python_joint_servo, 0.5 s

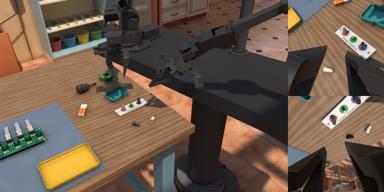R joints 41 14 101 9 39 -16, 421 -133 132, 28 37 -89, -78 62 1, 27. L joints 67 26 96 -66 27 -132, 365 -23 113, 63 -44 -64, -77 -45 -46, 27. Camera 898 479 575, -57 -59 -57, -70 71 -4
right.servo_j([0.712, 0.239, 1.758, 0.153, 0.682, -0.277])
right.gripper.move(0.027)
left.servo_j([1.161, 0.460, 1.675, -1.143, 0.463, -2.299])
left.gripper.move(0.027)

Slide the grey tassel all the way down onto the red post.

finish()
